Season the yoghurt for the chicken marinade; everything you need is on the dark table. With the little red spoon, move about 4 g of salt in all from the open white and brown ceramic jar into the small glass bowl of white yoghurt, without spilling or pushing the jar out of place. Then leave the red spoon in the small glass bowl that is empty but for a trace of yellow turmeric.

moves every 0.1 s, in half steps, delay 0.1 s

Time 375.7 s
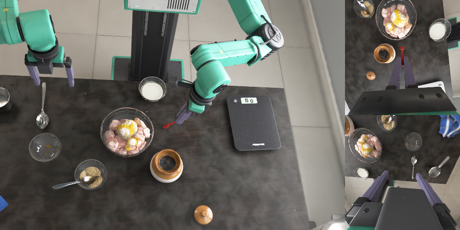C562 R443727385500600500400500498080e415689447 L533748371476597498509504600008e593714427

L514510429496472499500
L513518443498478498500
L509522458498484498500
L506520473496488499500
L504512487
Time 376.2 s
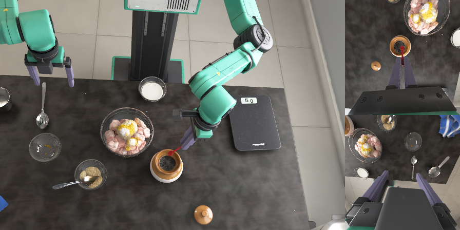C562 R443727385500600500400500498080e415689447 L537752353478597492486505599008e584711423

hold
L502498502500500500500
hold
hold
hold
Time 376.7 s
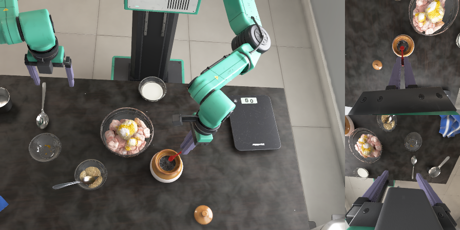C562 R443727385500600500400500498080e415689447 L537754351479597491483506598008e583711422

L495520505504502487500
L487540506506506475500
L481548507507508470500
L481548505505508471500
L481548505504508473500
